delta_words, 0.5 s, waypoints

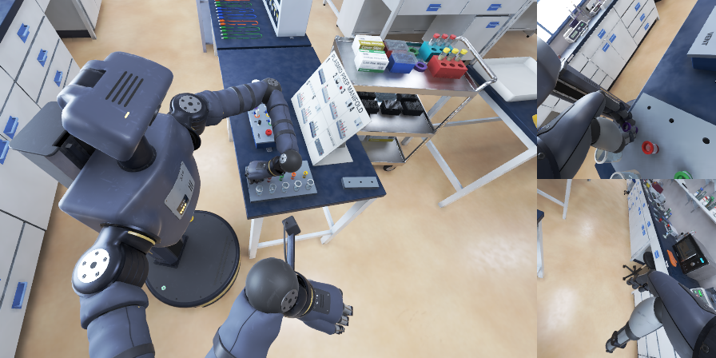R 144 553 38, 0 100 0, 98 0 -18, 96, tips 15 -12 123, 21 106 124, 4 106 125, -13 107 122, -28 104 102. L 32 816 478, 0 100 0, 96 0 -28, 5, tips 15 -36 124, 24 -55 125, 6 -56 125, -10 -40 59, -21 -39 54. Base. Camera 1663, 8 86 51, 100 -9 0

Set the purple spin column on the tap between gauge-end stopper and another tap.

R right 0 L left 1 up 23 away 11 ccw 4 close 5t501492498i499505498m499504499r500499498l500498498 B500500500
